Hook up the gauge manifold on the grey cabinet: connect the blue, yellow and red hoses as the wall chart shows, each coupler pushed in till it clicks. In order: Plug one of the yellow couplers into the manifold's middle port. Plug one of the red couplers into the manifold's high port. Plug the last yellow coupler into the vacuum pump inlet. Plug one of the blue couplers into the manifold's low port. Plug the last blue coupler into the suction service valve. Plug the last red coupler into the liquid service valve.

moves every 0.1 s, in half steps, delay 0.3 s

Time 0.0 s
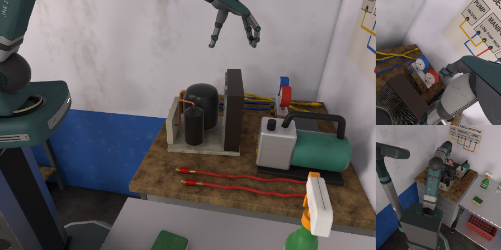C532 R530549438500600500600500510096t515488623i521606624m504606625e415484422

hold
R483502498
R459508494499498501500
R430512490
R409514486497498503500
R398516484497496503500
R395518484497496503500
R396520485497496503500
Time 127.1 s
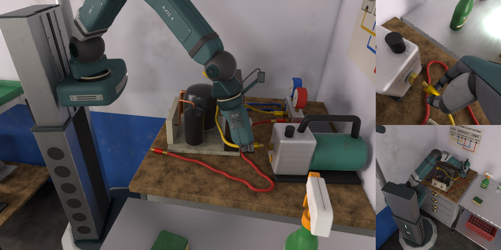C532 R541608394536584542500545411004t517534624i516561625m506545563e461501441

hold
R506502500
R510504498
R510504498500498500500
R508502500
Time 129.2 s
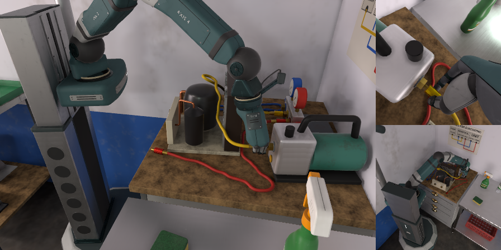C532 R545606392517584551503551414004t514534623i516561625m506545563e467510437

Rt501529487
R506496500499498499500
hold
hold
R510498501494498492500t502529487
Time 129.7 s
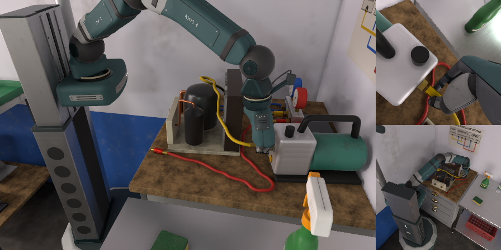C532 R546605392510583554504554416005t513534624i515561625m506545563e469514436

R516502501491498486500
R518500501
R520500499t504530487
R523500499
R521498501499498499500t507530487i506468484
R518498501
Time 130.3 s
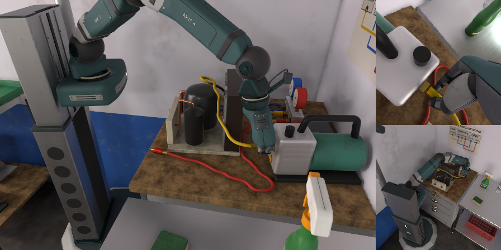C532 R547606391514585551507551414005t511533623i516561625m506545562e469513437

R516498501t509531487
hold
hold
R510498501t505517495i503484494
R504498501t499500500i500499500
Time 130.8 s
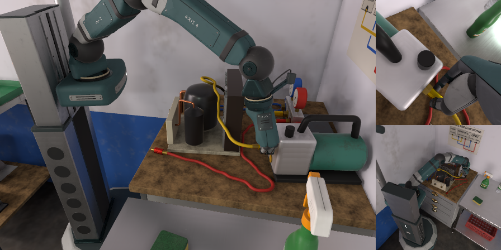C532 R549606391514585551507551414005t509533623i516560625m506545562e469514437

R499498501499500499500t500498500i500502500
R494498503t500497500i500504500
Rt502494500i500506500m500500502
R494496500t505494500i500507499m500497504
R488482492500502500500t505497501i500504500m500499505
R481460488500504500500t504499500i500501500m500499508
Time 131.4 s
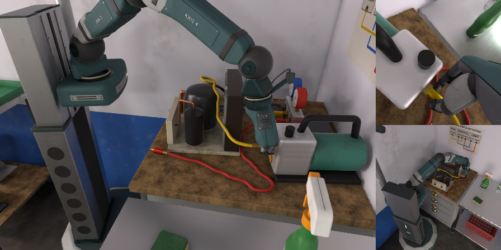C532 R549606392515585551507550414011t508529624i515564626m506545563e468512437

R474438492500504500500
R472428501500504500500m500500502
R469428504t501500500m500500502
R468434502500502500500m500500502
R477458501
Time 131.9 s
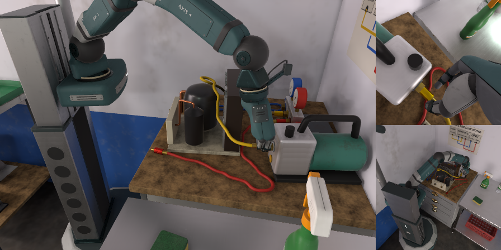C532 R544596390516585550505550414017t514525624i515569625m506543572e463505439

Rm500501502
R499500501501500501500
R501502501
R499496501501500501500t500497500i499502500
R493474502506502505500
